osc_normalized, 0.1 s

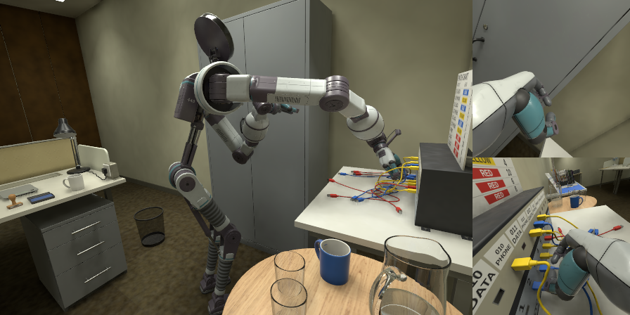R 768 -615 844, 29 -60 -74, -93 -35 -7, 5, tips 24 40 134, 26 77 136, 9 54 93. L 533 -140 1159, 85 -40 -34, -42 -91 0, 7, tips 24 -39 133, 27 -78 135, 9 -54 93. Base. Camera -336 -1244 1251, 38 89 -24, 91 -40 -7

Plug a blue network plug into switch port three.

[0.000, 0.005, -0.012, 0.000, 0.000, 0.000, 1.00, 0.000, 0.025, 0.000, 0.006, -0.019, 0.000, 0.000, 0.000, 0.000, 0.000, 0.000, 0.000, 0.000, 0.000, 0.000, 0.89, 0.000, 0.000, 0.000, 0.000, 0.000, 0.000, 0.000, 0.000, 0.000, 0.000, 0.000, 0.000]
